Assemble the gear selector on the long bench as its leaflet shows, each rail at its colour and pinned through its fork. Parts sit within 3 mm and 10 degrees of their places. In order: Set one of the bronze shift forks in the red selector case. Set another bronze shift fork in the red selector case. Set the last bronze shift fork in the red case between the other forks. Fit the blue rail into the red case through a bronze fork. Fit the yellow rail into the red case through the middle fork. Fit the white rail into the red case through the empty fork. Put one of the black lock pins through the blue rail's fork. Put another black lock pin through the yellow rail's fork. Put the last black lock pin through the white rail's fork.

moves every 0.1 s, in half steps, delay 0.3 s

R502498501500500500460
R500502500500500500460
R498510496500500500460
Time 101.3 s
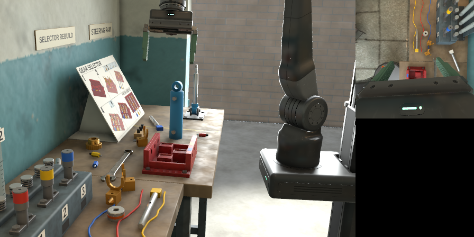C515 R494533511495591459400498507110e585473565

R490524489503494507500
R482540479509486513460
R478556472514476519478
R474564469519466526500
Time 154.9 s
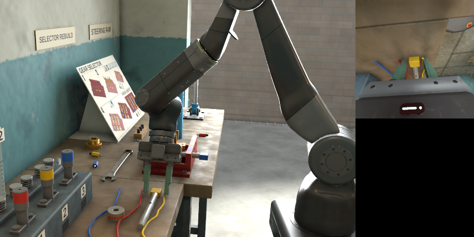C515 R488616491493590457599500484043e538487489

hold
R501500498500500500475
hold
hold
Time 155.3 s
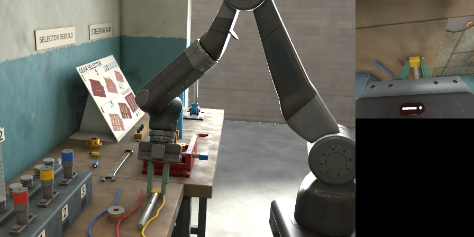C515 R488616491493590457599500484025e538487489

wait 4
R501490498
R503480499
R504462500
R510444504499504502500
R523426512499518502500
R540416523497532501500
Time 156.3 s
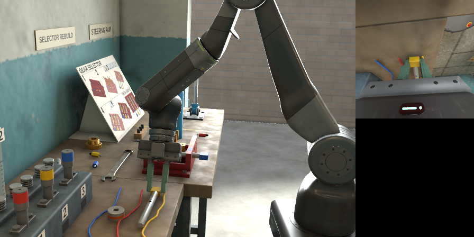C515 R488615491493590457599500484026e540486488

R562426537498544499500
R578444545498550499500
R586462551497550501500
R590476553500550500500
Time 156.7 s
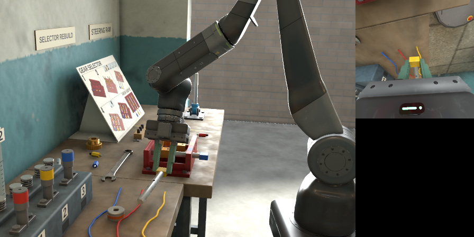C515 R493600494487590459596501471026e555478486

R591488554500552500500
R593496555500552500500
R594498558498550499500
R594498558498550499500
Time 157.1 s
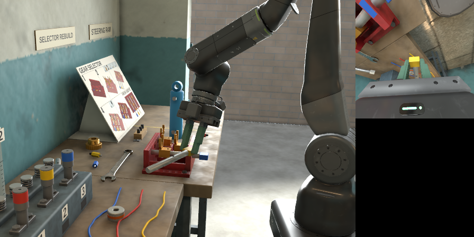C515 R511591505472590466577500437026e577472481

R594500558500552500500
R594502558500552500500
R593506559500552500500
R589512562500552500500
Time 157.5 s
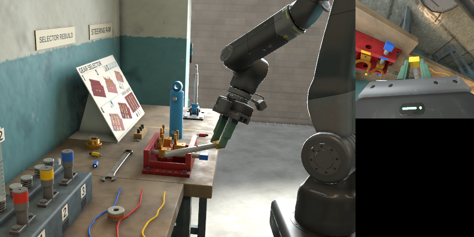C515 R532591518461590479546499411026e590470476

R579528565500550500500
R568546565501544498500
R536554547501528498500
R503550525500514500500
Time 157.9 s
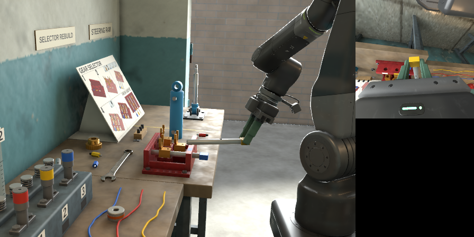C515 R552592531456590496507500400025e594470472

R488536511
R491520504
R496506500
hold
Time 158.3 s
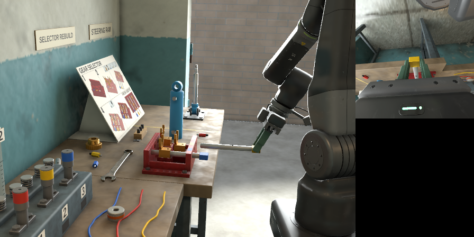C515 R561603541457590507484499401025e589471486

hold
hold
R498498499501500503500
R496498500502500504500
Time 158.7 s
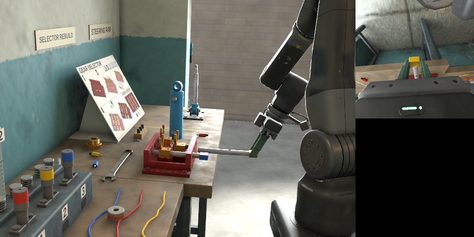C515 R560606542458590507484500401025e587472490

R493498500
R488498500501498503500
R485496502
R479496503
R473498502
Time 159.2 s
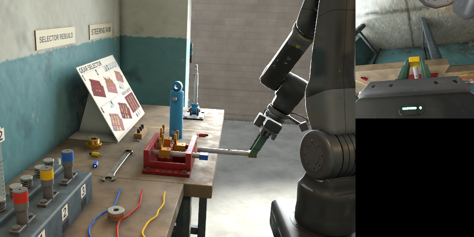C515 R559606542457590507484500401025e587472490

R462498504
R448496507
R438496508501500503500
R435496508
